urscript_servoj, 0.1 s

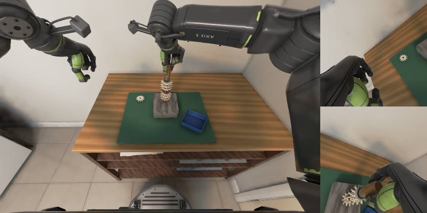R joints 114 14 -99 85 -104 91 -88, 554 -33 1072, 0 0 -100, 92 -39 0, 23, tips 16 28 124, 24 66 125, 6 65 125, -10 40 61, -21 39 56. L joints 100 59 -67 118 77 -96 56, 451 239 1110, 0 1 -100, -100 0 0, 18, tips 17 -24 106, 17 -70 107, 6 -44 74, -10 -40 66, -22 -40 59. Torso joints 383. Base. Head 0 49. Camera 101 2 1349, 66 0 -75, 0 -100 0
servoj([1.9872, 0.2367, -1.7287, 1.4784, -1.8103, 1.5810, -1.5348]) # right
rq_move(195) # right
set_thumb([0.016, 0.028, 0.124]) # right
set_index([0.024, 0.066, 0.125]) # right
set_middle([0.006, 0.065, 0.125]) # right
set_ring([-0.010, 0.040, 0.061]) # right
set_little([-0.021, 0.039, 0.056]) # right
servoj([1.7456, 1.0291, -1.1753, 2.0625, 1.3510, -1.6735, 0.9704]) # left
rq_move(208) # left
set_thumb([0.017, -0.024, 0.106]) # left
set_index([0.017, -0.070, 0.107]) # left
set_middle([0.006, -0.044, 0.074]) # left
set_ring([-0.010, -0.040, 0.066]) # left
set_little([-0.022, -0.040, 0.059]) # left
set_torso([0.383])
set_base([0.000, 0.000, 0.0000])
set_head([-0.0017, 0.8486])

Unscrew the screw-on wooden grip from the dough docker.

servoj([1.9459, 0.3846, -1.6695, 1.5811, -1.8121, 1.3331, -1.9768]) # right
rq_move(236) # right
set_thumb([0.015, 0.040, 0.121]) # right
set_index([0.023, 0.061, 0.124]) # right
set_middle([0.006, 0.061, 0.123]) # right
set_ring([-0.010, 0.041, 0.058]) # right
set_little([-0.021, 0.039, 0.054]) # right
servoj([1.7443, 1.0307, -1.1753, 2.0611, 1.3508, -1.6721, 0.9683]) # left
rq_move(206) # left
set_little([-0.021, -0.040, 0.059]) # left
set_base([0.000, 0.000, -0.0003])
set_head([-0.0003, 0.8474])
